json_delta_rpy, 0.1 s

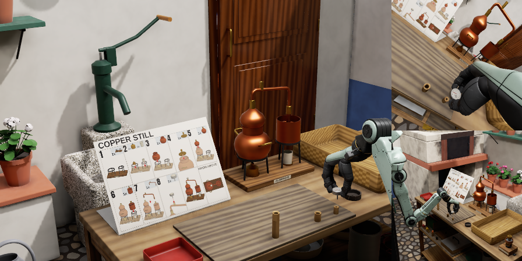R 424 290 937, 0 -1 -100, 66 76 -1, 26, tips 19 33 148, 31 78 150, 8 78 150, -13 51 68. Base. Camera -1153 192 1706, 88 32 -34, 33 -94 -3

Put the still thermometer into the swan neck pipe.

{"arm": {"position": {"x": 2.2, "y": 3.7, "z": 4.8}, "grip": 0.10}}
